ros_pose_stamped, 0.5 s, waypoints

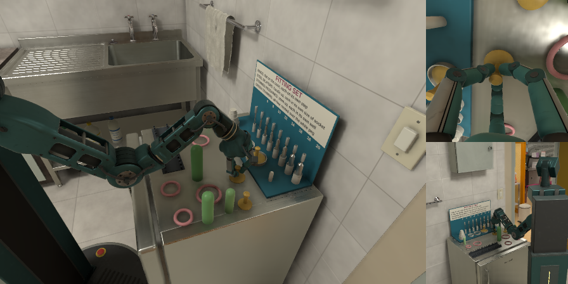R 548 309 40, 13 8 -99, -96 -23 -14, 8, tips 0 -12 152, 10 6 152, -11 6 152. Base. Camera 600 -256 588, -19 77 -61, 97 25 2
pose: {position: {x: 0.5479, y: 0.3093, z: 0.0403}, orientation: {x: -0.784, y: 0.616, z: -0.024, w: 0.072}}
gripper: {position: 0.0080}
thumb: {thumb_x: 0.0000, thumb_y: -0.0122, thumb_z: 0.1517}
index: {index_x: 0.0105, index_y: 0.0060, index_z: 0.1521}
middle: {middle_x: -0.0109, middle_y: 0.0063, middle_z: 0.1518}
base: {forward: 0.0000, left: 0.0000, turn_left: 0.000}

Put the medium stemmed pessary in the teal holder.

pose: {position: {x: 0.5428, y: 0.3517, z: 0.0859}, orientation: {x: -0.786, y: 0.613, z: -0.017, w: 0.074}}
gripper: {position: 0.0000}
thumb: {thumb_x: 0.0000, thumb_y: -0.0054, thumb_z: 0.1489}
index: {index_x: 0.0002, index_y: 0.0005, index_z: 0.1466}
middle: {middle_x: -0.0005, middle_y: 0.0007, middle_z: 0.1461}
base: {forward: -0.0001, left: 0.0000, turn_left: 0.000}
